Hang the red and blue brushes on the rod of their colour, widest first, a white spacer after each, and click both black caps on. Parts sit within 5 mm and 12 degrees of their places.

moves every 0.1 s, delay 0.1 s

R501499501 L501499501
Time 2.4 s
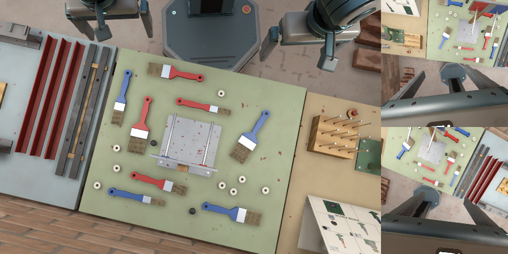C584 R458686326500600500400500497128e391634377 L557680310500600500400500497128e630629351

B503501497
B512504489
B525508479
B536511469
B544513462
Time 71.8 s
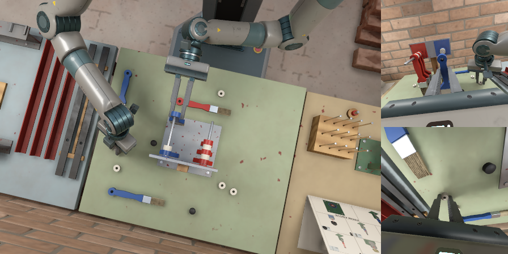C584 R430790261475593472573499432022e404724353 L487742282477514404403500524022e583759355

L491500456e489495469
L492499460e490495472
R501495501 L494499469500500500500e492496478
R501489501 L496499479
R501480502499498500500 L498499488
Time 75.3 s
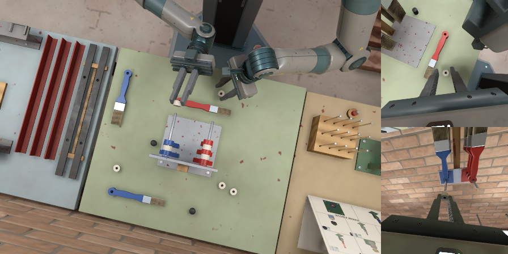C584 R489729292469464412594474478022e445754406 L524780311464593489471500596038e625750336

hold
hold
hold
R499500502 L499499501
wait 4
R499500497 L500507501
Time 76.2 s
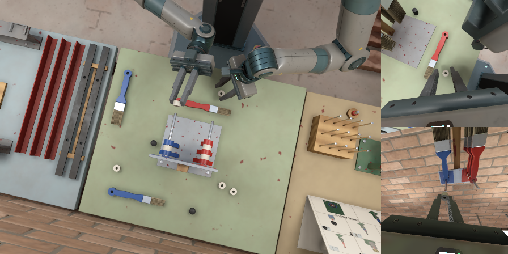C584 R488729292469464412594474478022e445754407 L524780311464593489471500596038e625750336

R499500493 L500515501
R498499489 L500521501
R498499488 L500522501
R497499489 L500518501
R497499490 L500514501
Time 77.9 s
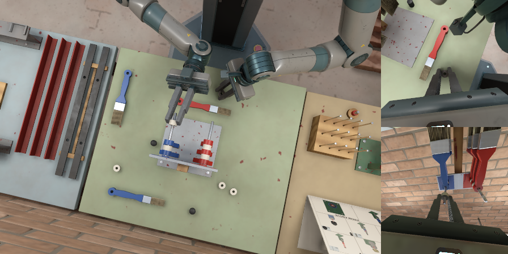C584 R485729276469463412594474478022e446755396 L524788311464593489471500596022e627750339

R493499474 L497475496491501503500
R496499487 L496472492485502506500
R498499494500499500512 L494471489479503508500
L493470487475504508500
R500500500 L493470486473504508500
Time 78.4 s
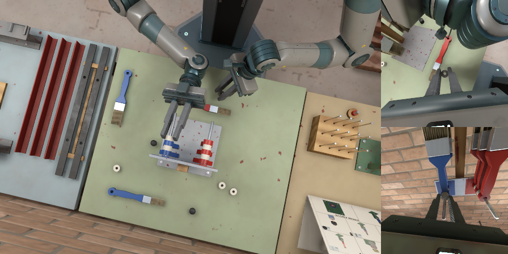C584 R482729266470463412594474478034e445755388 L522778308458587474472515595022e628750339

R502499508 L492470486472504508500
R504499517 L492469485471504508500
R508499534 L493469486471504507500
R511500548 L494467487471503506500
R511502558502500500500 L494466488471503505500
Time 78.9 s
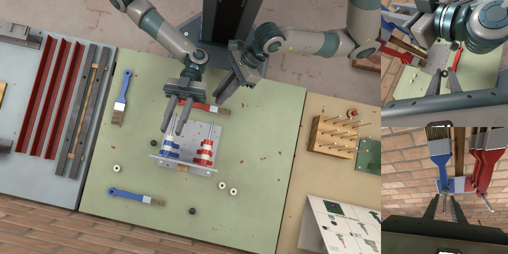C584 R484729272470464412594474479034e445755391 L520766301448566446474548584022e634749345

R506507560506499499503e490492549 L494465488470503504500
R489523551517495498500e470482553 L494464489470502503500
R471540540529491496500e448470552 L495463489470502503500
R457552528537489495500e432460543 L495463489470501502500
R452555522540488494500e423453527 L495463490471501501500
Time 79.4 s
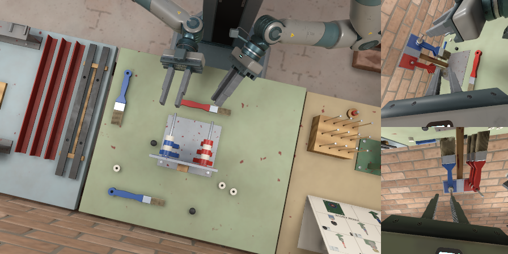C584 R481738293475485404595476479037e437750411 L517752296443536426473577559022e637748352

R452555519541488494500e415447505 L495464491472501500500
R452554518542489494500e413440488 L496465491473500499500
R453551518542490495500e417437477 L496468491475500499500
R454547520542491496500e426435471 L497471492478500499500
R457542524542493497500e436436467 L497475492481500499500
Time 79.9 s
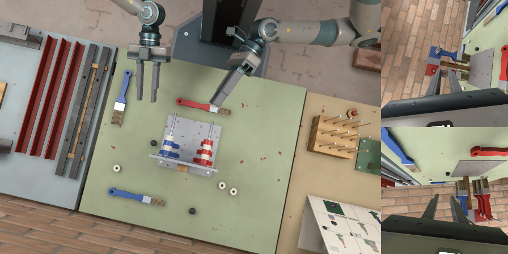C584 R460760300491541409596480482037e403728414 L515738292443507418474593526022e637748354

R459536528542495498500 L498478492483500499500
R461529532543497500500 L498483491487499500500
R463523537544499501500 L498488490491500500500
R468518538541500502500 L499493490e497500488
R475516535536500502500 L499496492498500500500e498500489
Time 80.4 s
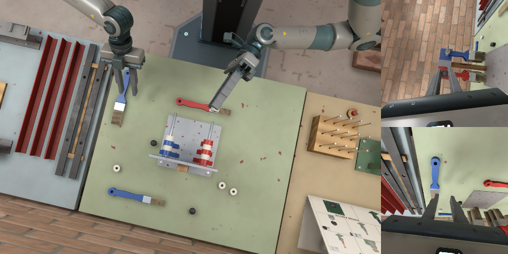C584 R443774311496585447597491478037e382705401 L514731288443491418475597507022e636749352

R483515528527500502500 L500498495
R491515518517500501500
R497513509
R500509504
hold
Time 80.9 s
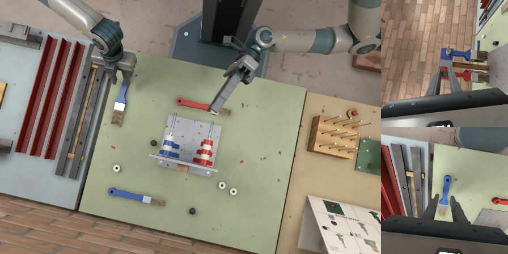C584 R437780320494596474597500477037e379701393 L513730286443490419475597506022e636749349

L501500500
hold
hold
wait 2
R502499500 L502499501
L503499501
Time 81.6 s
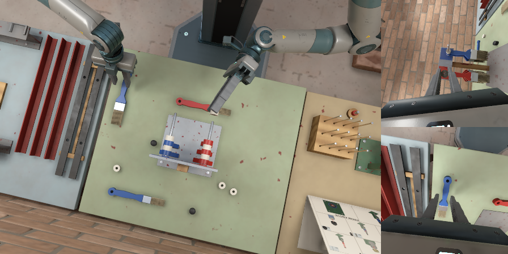C584 R437781320494597475597500477037e379702393 L513730286443490418475597506022e636749349

R502498500
hold
hold
hold
L500499497
L499499493
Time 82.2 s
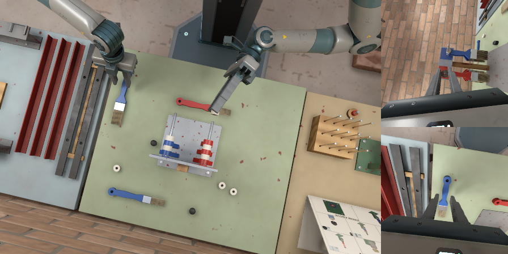C584 R438781320494597475597500477037e379702393 L514730286443490418475597506022e636748349

L499499490
L499500489
L499500489
L498500490
L499499492
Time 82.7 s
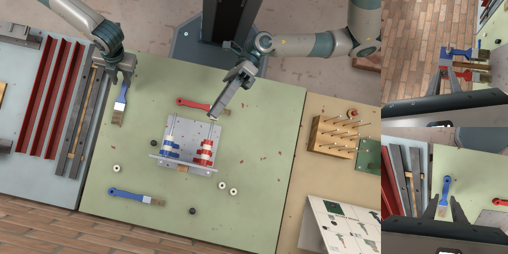C584 R438781319494597475597500477037e379702393 L513730282443490419475597506022e635748346

L500499494
hold
hold
hold
hold
L497500482
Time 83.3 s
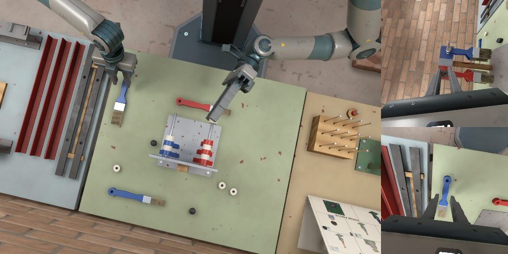C584 R438781320494597475597500477037e379702393 L512730280443490419475597506022e635748345

L493500465e490498473
L492500462e489497470
L494500471
L498500485
L500500493500500500513
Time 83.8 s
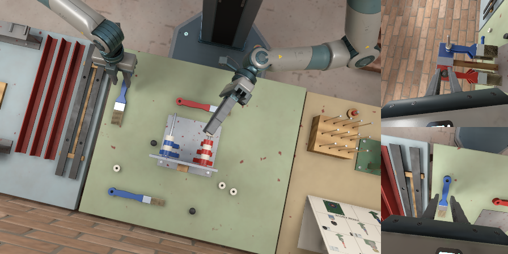C584 R437781319494597475597500477037e379702393 L510730269443490419475597506022e632748337

hold
hold
hold
L501499502
L503498508
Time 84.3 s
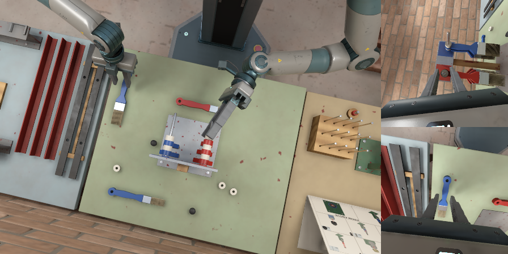C584 R438781319494597475597500477037e379702393 L509730267443490419475597506035e631748335

L505499517
L509499532
L509501545502501501500
L500508552510504503500e507504529
L486518553520509506500e500504520
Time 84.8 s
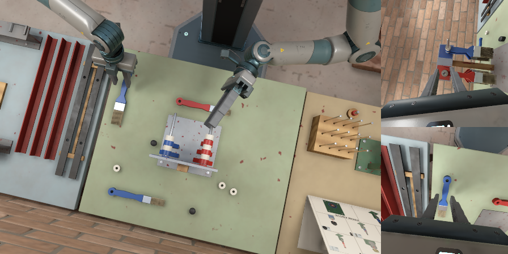C584 R438781319494597475597500477037e379702393 L512731278442491419475596508035e634748342

L469529547532513508500e489506505
L458537541540515508500e480506490
L451542536545514506500e470507476
L450546533547513502500
L453546528547512496500
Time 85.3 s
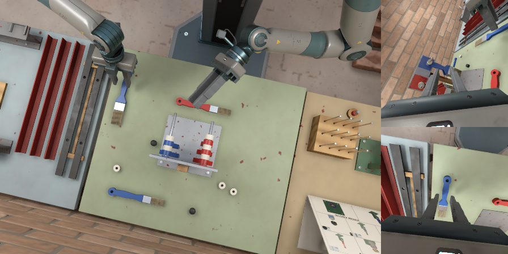C584 R438781319494597475597500477037e379702393 L497744295429521433471578556035e629751344

L459545523545513489500
L470539518541515481500
L482534514536517475500
L499532511532519469500
L515533509529519465500
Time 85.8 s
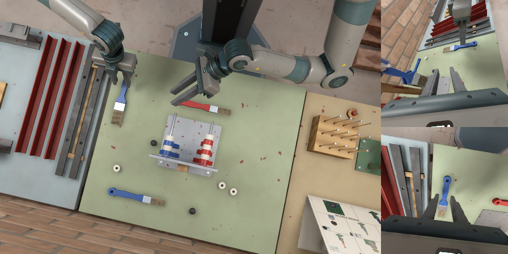C584 R438781319494597475597500477037e379702393 L483762302430566472497536593035e611749321

L529533505524515460500
L536531502518510458500
R501499501 L536527498510505461500
L530524495504501468500
L520521496501499478500
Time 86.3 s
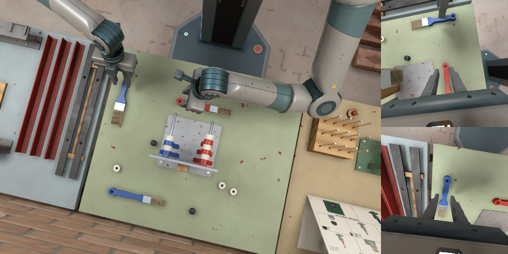C584 R438781319494597475597500477037e379702393 L492774304468595502522505597035e595737297

L511518497
L506512499
hold
hold
hold
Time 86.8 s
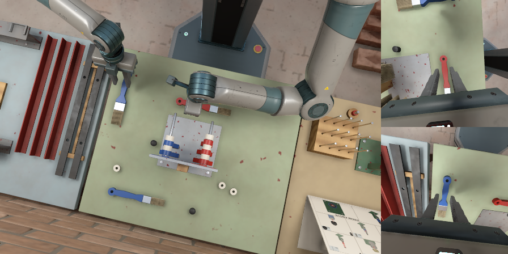C584 R438781320494597475597500477037e379702393 L497781303487599503522500598035e589735295

hold
R501507501 L501507501500501500500
R502515501500499501500 L501515500
R502521501 L501521500500502500500
R502521501 L501521500
R502518501500499500500 L501518501
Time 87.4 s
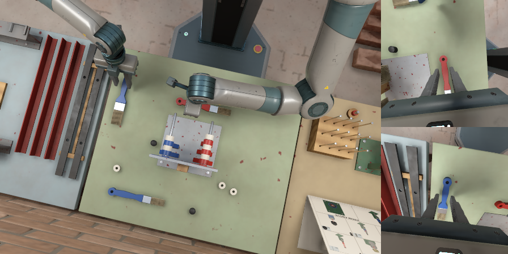C584 R438785319494597475597500477037e380704393 L497786302487599503523500597035e589736296

R502514501 L501514501
R501508501 L501509501
R501504500500500500463 L501505500499500501465
R501502500
hold
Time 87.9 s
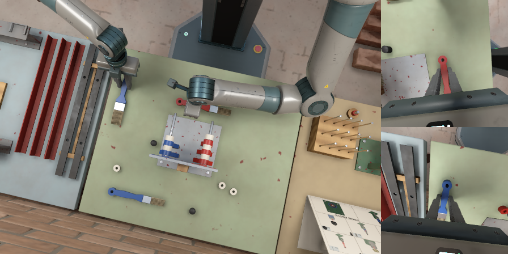C584 R438790320494597475598500478022e382706393 L497791303486599503523500597022e590737298

L501501500500500500500
hold
hold
hold
L501494501
L501486501499499501500
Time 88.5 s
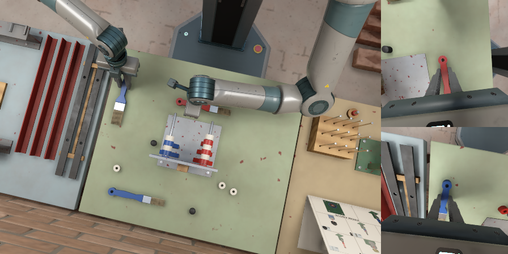C584 R438790320494597475598500478022e382706393 L497791303486599503524500597022e590737298

L499473502497496505500
L497462503495491510500
L492454504492482518500
L489449504489474524500
L487447502488467528500
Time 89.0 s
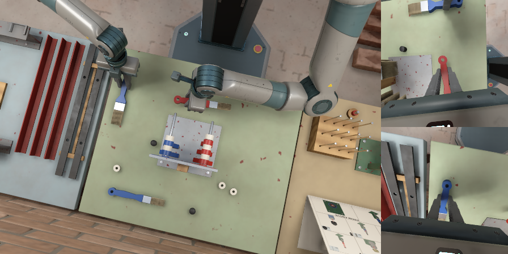C584 R438790320494597475598500478022e382706393 L496780303477597496514507599022e593738299

L488447499487462529500
L491451496488459528500
L496455494488458528500
L504460492487459529500e501525555
L513463490484462530500
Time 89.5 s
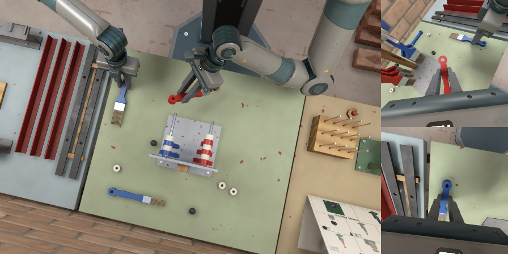C584 R438790320494597475598500478022e382706393 L491760303453580462459518589022e596748316

L523467486480467532500
L531468484476472533500
L538471483471475531500e552505546
L542474483468477528500e548501539
L542478484466479524500e537499530
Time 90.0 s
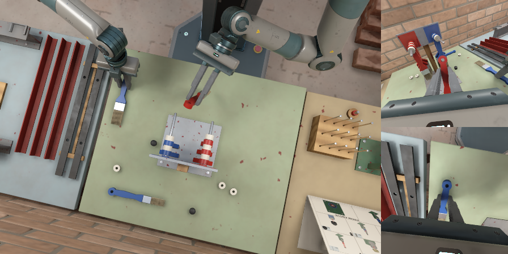C584 R438790320494597475598500478022e382706393 L501746295454536419415507552022e607755337

L540483484467480520500e524499522
L533487484471483515500e510500511
L526490483476486511500
L516493484484490507500
L507496486
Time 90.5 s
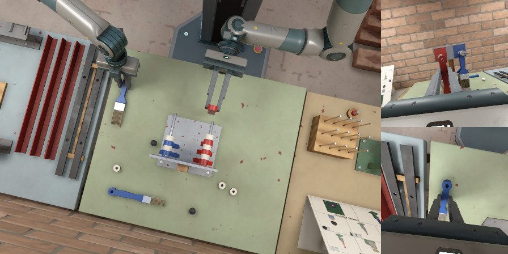C584 R438790320494597475598500478022e382706393 L515740288474490404404501526022e617755345

L503498490
L501499495
hold
L501499500
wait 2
L500499497
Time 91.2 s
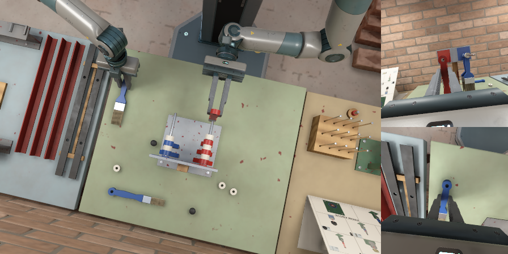C584 R438790320494597475598500478022e382706393 L516740285477486404403500523022e616755344

L499499493
L499499489
L498499488
L498499489
L498499490
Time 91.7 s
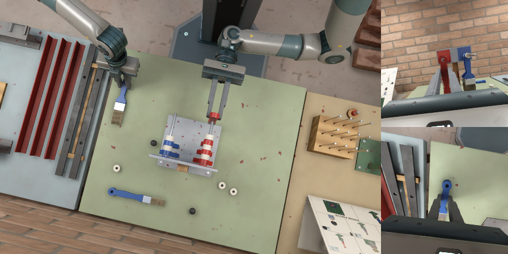C584 R438790320494597475598500478022e382706393 L515740282477485404403500523022e615755342

L499500492
L500500494
L501499496
L501499498
hold
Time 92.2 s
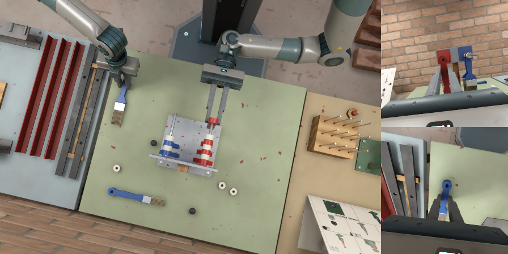C584 R438790320494597475598500478022e382706393 L514740278477486404403500523022e615754341

hold
R501494501 L498500489e497498489
R502487500499501500500 L496500478
R503476498497505499500 L495499475
R506469495495511497500 L496499480
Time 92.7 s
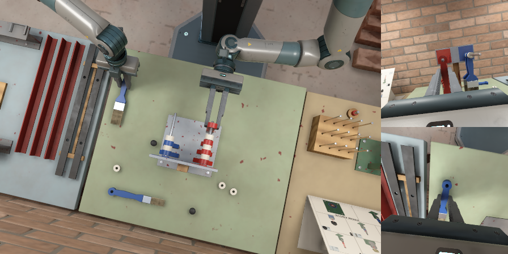C584 R438788319494596474597500477022e382706393 L513740274477485404403500523022e614754338

R510468490490522494500 L498499488
R514472486485531492500 L500499494500500500511
R518478482481538491500
R519482480479541491500e532547512 L501500501
R521486479478543491500e545559511 L503500507
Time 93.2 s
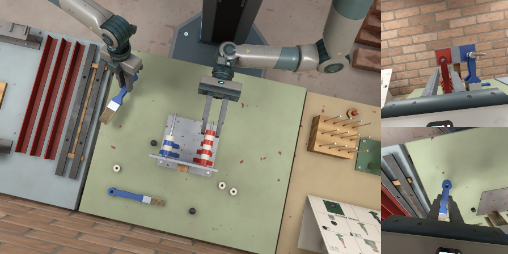C584 R442778315492593463586487450022e383709395 L512740269477485404403500523033e613753335

R522489479478544492500 L505500516
R525488481477544492500 L510500530501500499500
R527486484476543491500 L515502539503498496505e508504525
R529481488475542490500 L524511530510491487500e503505529
R531478490473540488500 L533520513518485477500e494506528
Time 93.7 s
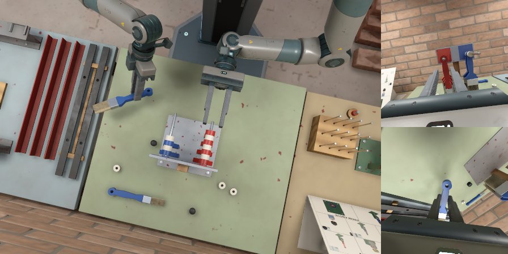C584 R452773306473579444535454418022e406734398 L515741278478488403402502522038e615754340

R532475493471537485500 L541531492527483470500e490505519
R532474494469534482500 L545539477533484469500e488503506
R532472495468531480500 L545544465537490473500e493499488
R531471495467528477500 L543547456539495479500e500495472
R531471496466524475500 L536548448539502486500e511489459
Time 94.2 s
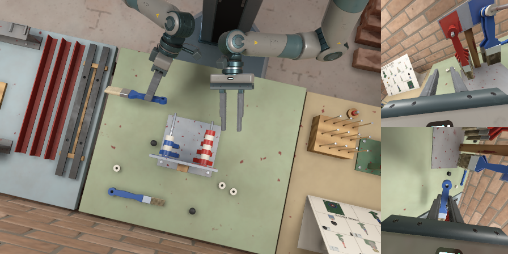C584 R465763303458562433481422440022e437751405 L532755272501532405407534511038e612756345

R530471496465521473500 L528546444538507492500e516483450
R529473496466518470500 L516540441539508495500e505479438
R528474496467515468500 L505534439541509495500
R527475495468512465500 L493527439542512493500
R525477494469509463500e516496523 L485521441542518492500
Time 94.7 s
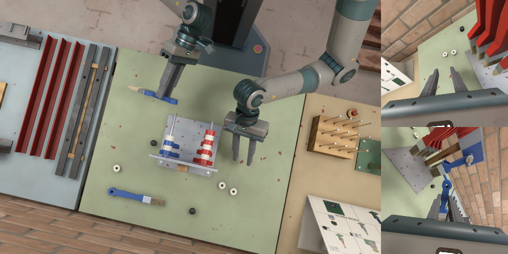C584 R476753301458545421441421486022e456754416 L541771250502573431413535535038e615749324

R524479493471507461500e510496520 L484513448539527493500
R523480493473505460500e506496517 L487506455535534495500
R522483492477504461500e505496514 L492500465530539495500
R520487491480503463500e505497510 L495497474525540495500
R515493489485502468500 L497498483520535494500
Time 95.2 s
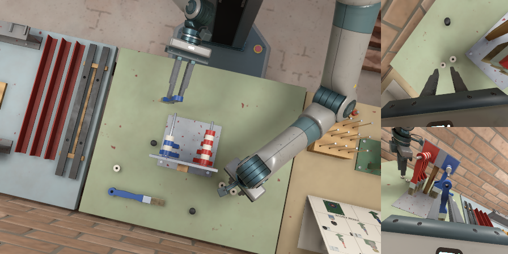C584 R486744297471530409407470519022e462753425 L536778227496598482443513581038e604733293

R510497488489501475500 L499502490515527494500
R504498488494501484500 L500507496509517495500
R501498489 L500510499
R500499493 L500508501
R500499496499500499500
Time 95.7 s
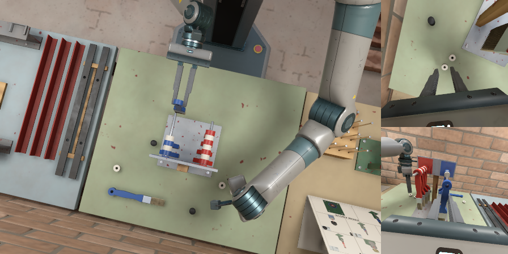C584 R489743292477526406403499523022e464753425 L535780223500600500471500596038e597722282

hold
L500500501
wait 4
R499499502 L499499501
hold
R499500502
